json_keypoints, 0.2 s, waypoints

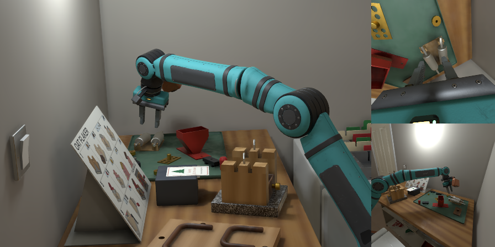R 782 -633 108, 13 -34 -93, 95 -22 21, 42. Base. Camera 557 1390 616, 5 -97 -25, -100 -4 -5
{"arm": {"points": [767.2, -591.9, 219.7, 753.0, -626.3, 101.5, 811.9, -640.2, 114.7]}, "base": [0.0, 0.0, 0.000]}

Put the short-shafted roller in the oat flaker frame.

{"arm": {"points": [796.5, -644.0, 183.0, 785.2, -679.4, 64.8, 843.9, -692.7, 79.3]}, "base": [0.2, -0.9, 0.000]}
